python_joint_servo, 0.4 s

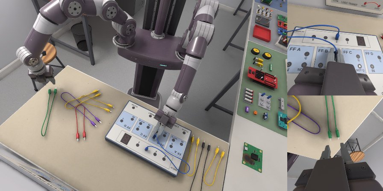R joints 40 42 17 76 -12 51 -56, 391 -513 67, -16 -6 -98, 41 -91 -1, 35. L joints -5 -2 86 62 143 21 -155, 556 93 72, 73 -28 -63, -36 -93 0, 11. Torso joints 711. Base. Camera 841 -3 806, -56 0 -83, -18 97 12
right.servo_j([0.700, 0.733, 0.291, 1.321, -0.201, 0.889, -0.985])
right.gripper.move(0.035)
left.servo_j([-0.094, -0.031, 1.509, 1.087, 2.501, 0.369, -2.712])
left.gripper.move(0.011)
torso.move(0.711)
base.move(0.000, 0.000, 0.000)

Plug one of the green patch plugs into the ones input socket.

right.servo_j([0.700, 0.749, 0.341, 1.354, -0.206, 0.807, -0.890])
right.gripper.move(0.019)
left.servo_j([-0.094, -0.051, 1.505, 1.110, 2.490, 0.356, -2.704])
left.gripper.move(0.024)
